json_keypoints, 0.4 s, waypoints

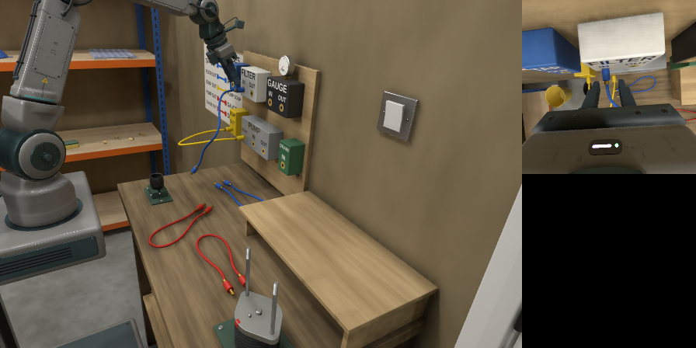R 645 149 367, 45 1 -89, -4 -100 -3, 33. Camera 127 -888 582, 47 77 -43, 86 -51 5
{"arm": {"points": [590.4, 148.1, 474.2, 645.9, 175.8, 368.0, 643.6, 122.5, 366.3]}}

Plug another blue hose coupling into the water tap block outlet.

{"arm": {"points": [554.7, -0.2, 466.9, 595.4, 55.6, 365.2, 581.4, 7.3, 347.1]}}
